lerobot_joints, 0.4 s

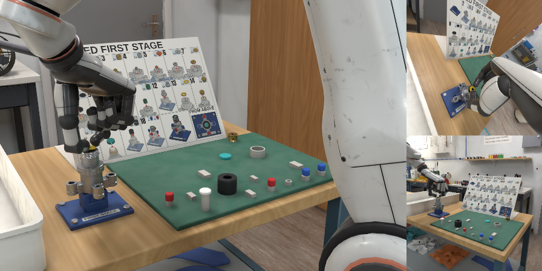R joints -18 11 103 -62 75 76, 619 46 124, 1 1 -100, 49 -87 0, 3, tips 24 48 155, 25 83 157, 9 62 96, -14 59 85, -30 57 78. Torso joints 448. Base. Camera -97 340 406, 75 -57 -32, -61 -79 0
{"j1.pos": -17.5, "j2.pos": 10.8, "j3.pos": 103.4, "j4.pos": -61.7, "j5.pos": 74.6, "j6.pos": 75.7, "grip.pos": 2, "thumb_x.pos": 24.2, "thumb_y.pos": 48.4, "thumb_z.pos": 154.9, "index_x.pos": 25.3, "index_y.pos": 83.4, "index_z.pos": 157.0, "middle_x.pos": 9.2, "middle_y.pos": 62.3, "middle_z.pos": 95.5, "ring_x.pos": -14.4, "ring_y.pos": 59.0, "ring_z.pos": 85.4, "little_x.pos": -30.4, "little_y.pos": 57.4, "little_z.pos": 77.7, "t1.pos": 447.8, "forward.pos": 0.0, "left.pos": 0.0, "turn_left.pos": 0.0}

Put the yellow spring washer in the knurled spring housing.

{"j1.pos": -17.5, "j2.pos": 10.9, "j3.pos": 103.6, "j4.pos": -61.7, "j5.pos": 74.2, "j6.pos": 76.1, "grip.pos": 1, "thumb_x.pos": 24.2, "thumb_y.pos": 49.3, "thumb_z.pos": 155.0, "index_x.pos": 25.4, "index_y.pos": 82.3, "index_z.pos": 156.7, "middle_x.pos": 9.2, "middle_y.pos": 62.4, "middle_z.pos": 95.8, "ring_x.pos": -14.6, "ring_y.pos": 58.9, "ring_z.pos": 85.3, "little_x.pos": -29.7, "little_y.pos": 57.5, "little_z.pos": 77.9, "t1.pos": 447.8, "forward.pos": 0.0, "left.pos": 0.1, "turn_left.pos": 0.0}
